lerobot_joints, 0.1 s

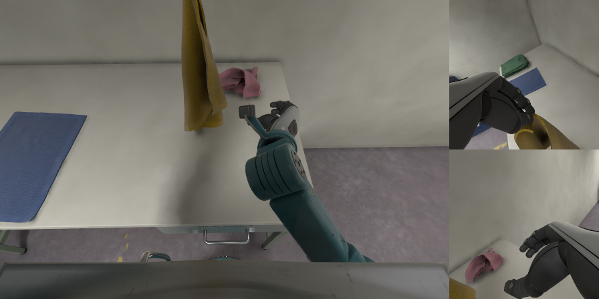R joints 11 4 -44 132 -44 -92 110, 449 -88 1063, 75 38 -54, 45 -89 0, 55, tips 15 12 125, 21 82 125, 4 82 126. L joints 129 -14 -120 39 103 -114 137, 551 66 1293, 26 3 -96, 9 -100 0, 0, tips 14 -43 123, 22 -52 124, 3 -56 126. Torso joints 381. Base. Head 0 57. Camera 115 0 1424, 54 0 -84, 0 -100 0
{"right_j1.pos": 11.5, "right_j2.pos": 4.0, "right_j3.pos": -43.9, "right_j4.pos": 131.8, "right_j5.pos": -44.5, "right_j6.pos": -91.8, "right_j7.pos": 110.2, "right_grip.pos": 57, "right_thumb_x.pos": 14.9, "right_thumb_y.pos": 12.1, "right_thumb_z.pos": 124.6, "right_index_x.pos": 21.5, "right_index_y.pos": 81.6, "right_index_z.pos": 125.3, "right_middle_x.pos": 3.9, "right_middle_y.pos": 81.8, "right_middle_z.pos": 125.6, "left_j1.pos": 128.5, "left_j2.pos": -14.4, "left_j3.pos": -120.0, "left_j4.pos": 38.8, "left_j5.pos": 103.3, "left_j6.pos": -114.2, "left_j7.pos": 137.2, "left_grip.pos": 0, "left_thumb_x.pos": 13.6, "left_thumb_y.pos": -43.4, "left_thumb_z.pos": 122.6, "left_index_x.pos": 22.2, "left_index_y.pos": -51.7, "left_index_z.pos": 124.1, "left_middle_x.pos": 2.8, "left_middle_y.pos": -55.7, "left_middle_z.pos": 125.8, "t1.pos": 381.2, "forward.pos": 0.0, "left.pos": 0.0, "turn_left.pos": 0.0, "pan.pos": 0.0, "tilt.pos": 57.2}

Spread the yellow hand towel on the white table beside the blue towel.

{"right_j1.pos": 14.7, "right_j2.pos": -2.3, "right_j3.pos": -51.5, "right_j4.pos": 123.6, "right_j5.pos": -52.6, "right_j6.pos": -96.7, "right_j7.pos": 115.7, "right_grip.pos": 57, "right_thumb_x.pos": 15.1, "right_thumb_y.pos": 12.5, "right_thumb_z.pos": 124.6, "right_index_x.pos": 21.4, "right_index_y.pos": 81.1, "right_index_z.pos": 125.3, "right_middle_x.pos": 3.9, "right_middle_y.pos": 81.2, "right_middle_z.pos": 125.6, "left_j1.pos": 127.4, "left_j2.pos": -15.9, "left_j3.pos": -120.8, "left_j4.pos": 34.8, "left_j5.pos": 102.3, "left_j6.pos": -113.9, "left_j7.pos": 135.0, "left_grip.pos": 0, "left_thumb_x.pos": 19.2, "left_thumb_y.pos": -69.5, "left_thumb_z.pos": 108.5, "left_index_x.pos": 19.3, "left_index_y.pos": -34.9, "left_index_z.pos": 115.2, "left_middle_x.pos": 4.4, "left_middle_y.pos": -44.2, "left_middle_z.pos": 119.9, "t1.pos": 381.2, "forward.pos": 0.0, "left.pos": 0.2, "turn_left.pos": 0.0, "pan.pos": 0.0, "tilt.pos": 57.2}
